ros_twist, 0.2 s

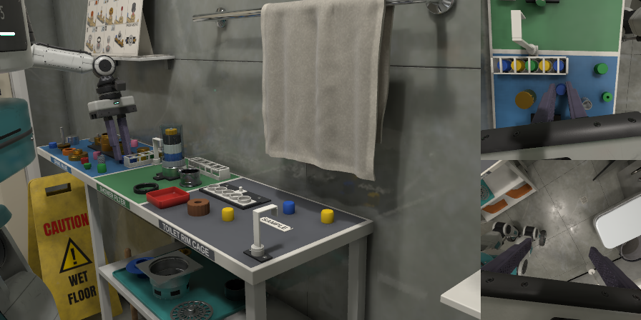R 262 -390 313, 0 0 -100, 0 -100 0, 128. L 174 573 24, 14 -14 -98, -69 -73 0, 23. Base. Camera 514 -765 352, 0 97 -26, 100 -1 -4

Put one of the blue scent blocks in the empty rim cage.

right_twist: {linear: {x: 0.000, y: 0.000, z: 0.000}, angular: {x: 0.00, y: 0.00, z: 0.00}}
right_gripper: {position: 0.128}
left_twist: {linear: {x: -0.001, y: 0.001, z: 0.009}, angular: {x: 0.00, y: 0.00, z: 0.00}}
left_gripper: {position: 0.018}
cmd_vel: {linear: {x: 0.000, y: 0.000}, angular: {z: 0.00}}
